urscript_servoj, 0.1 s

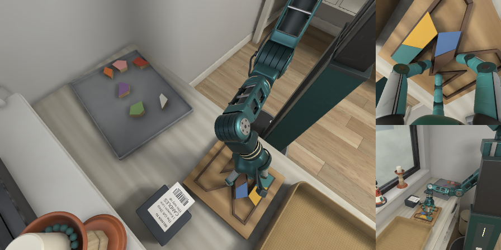R joints -90 33 66 44 -101 88, -9 477 51, -7 4 -100, 98 16 -7, 49, tips 0 -26 152, 44 25 153, -20 11 153. Torso joints 700. Base. Camera 50 711 677, 26 -40 -88, -84 -54 0
servoj([-1.5764, 0.5786, 1.1550, 0.7766, -1.7582, 1.5395])
rq_move(170)
set_thumb([0.000, -0.026, 0.152])
set_index([0.044, 0.025, 0.153])
set_middle([-0.020, 0.011, 0.153])
set_torso([0.700])
set_base([0.000, 0.000, 0.0000])

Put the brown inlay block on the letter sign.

servoj([-1.5771, 0.5787, 1.1596, 0.7787, -1.7601, 1.5423])
rq_move(171)
set_thumb([0.000, -0.026, 0.153])
set_index([0.044, 0.026, 0.152])
set_middle([-0.020, 0.012, 0.152])
set_base([0.000, 0.000, 0.0003])
